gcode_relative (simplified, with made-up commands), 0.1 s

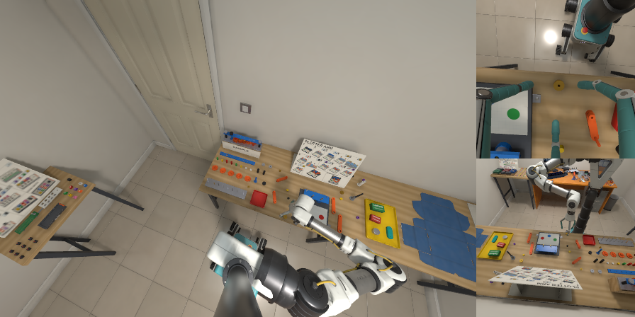R 376 -180 874, 0 0 -100, 31 95 0, 93, tips 0 -53 200, 46 27 199, -46 26 199. Base. Camera 34 22 1995, 44 24 -87, 47 -88 0

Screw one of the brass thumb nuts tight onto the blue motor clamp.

G91 G1 X-1.3 Y0.6 Z-3.7 A-0.2 B-0.1 C0.9 S93.8
